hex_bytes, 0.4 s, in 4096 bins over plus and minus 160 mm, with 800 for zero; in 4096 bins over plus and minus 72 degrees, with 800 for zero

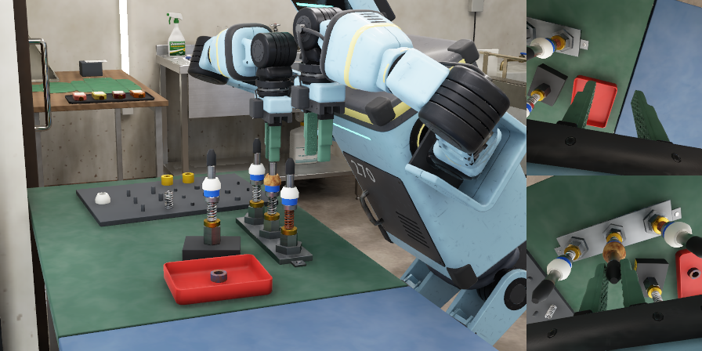R 22 346 1486, 0 100 0, 27 0 -96, 17. L 96 290 1268, 0 100 -1, 34 -1 -94, 46. Base. Camera 531, 0 25 97, 100 -1 0

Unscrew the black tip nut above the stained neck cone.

7FB8058098088002ACFFF80080080080080080095F800800800
